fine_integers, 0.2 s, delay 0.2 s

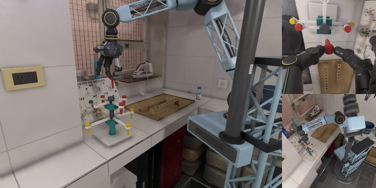R 412 566 360, 10 1 -99, 91 40 9, 18, tips 0 -21 175, 30 95 176, 0 20 178, -30 97 176. Base. Camera -460 728 503, 90 -34 -27, -35 -94 1
41160,56608,36048,16754,25605,915,1769,0,-2104,17520,3034,9480,17617,0,1995,17756,-3034,9671,17580,0,0,0

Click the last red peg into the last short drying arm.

37013,65118,35347,16888,25427,1007,293,0,-369,16786,3034,9443,17633,0,-817,16546,-3034,9635,17597,2,1,-1
